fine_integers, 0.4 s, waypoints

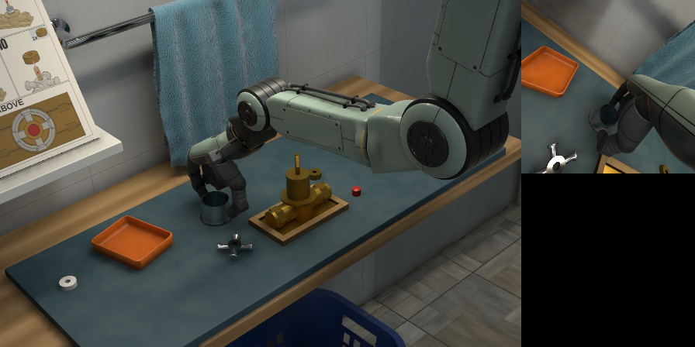R 574 -143 41, 0 0 -100, 94 -33 0, 38, tips 19 17 139, 20 96 140, 8 53 88, -13 49 77. Camera -98 792 814, 45 -72 -53, -87 -50 -6
57441,-14285,4066,-25645,-18109,-18,3844,1922,1676,13869,1956,9609,14047,811,5252,8782,-1330,4922,7726

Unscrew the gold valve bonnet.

56318,-14734,9424,-26949,-16157,-35,3098,2120,2258,13174,2047,9184,13595,811,5216,8918,-1331,4797,7933
